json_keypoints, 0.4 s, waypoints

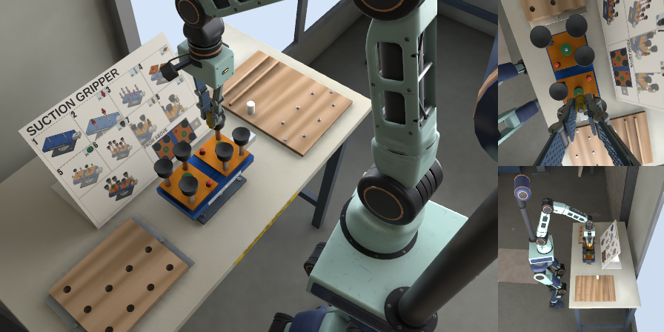R 447 -45 1053, 1 1 -100, 99 -14 1, 17. Base. Camera 43 483 1794, 29 -50 -82, -86 -51 0
{"arm": {"points": [446.7, -45.3, 1172.9, 428.9, -42.0, 1052.8, 465.9, -47.4, 1053.0]}, "base": [0.0, 0.0, 0.000]}

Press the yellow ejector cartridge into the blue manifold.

{"arm": {"points": [425.2, -129.2, 1140.7, 415.9, -127.9, 1020.7, 435.7, -130.8, 1020.8]}, "base": [-0.2, 0.1, 0.000]}
